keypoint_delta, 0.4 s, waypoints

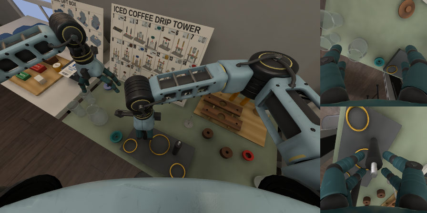R -50 461 185, 0 100 0, 6 0 100, 32, tips 19 -24 131, 19 24 131, -19 23 131, -19 -23 131. L -240 394 341, 0 100 0, 100 0 0, 112, tips 19 66 131, 19 -66 131, -19 -66 131, -19 66 131. Base. Head 0 58. Camera 1335, 0 85 53, 100 0 0

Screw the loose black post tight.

R494500516545500512456501484i500500500m500500500r500500500 L500500500500500500500500500 B500500500 E499499
